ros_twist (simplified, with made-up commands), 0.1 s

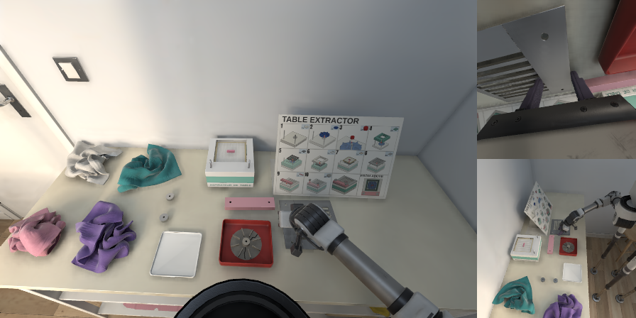R 619 -161 16, 50 1 -87, -3 100 0, 54. Base. Head 2 46. Camera 251 3 680, 70 3 -72, 4 -100 0

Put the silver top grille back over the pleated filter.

twist: {linear: {x: -0.001, y: -0.003, z: 0.147}, angular: {x: 0.00, y: 0.00, z: 0.00}}
gripper: {position: 0.044}
cmd_vel: {linear: {x: 0.000, y: 0.000}, angular: {z: 0.00}}
head: {pan: 0.00, tilt: 0.00}
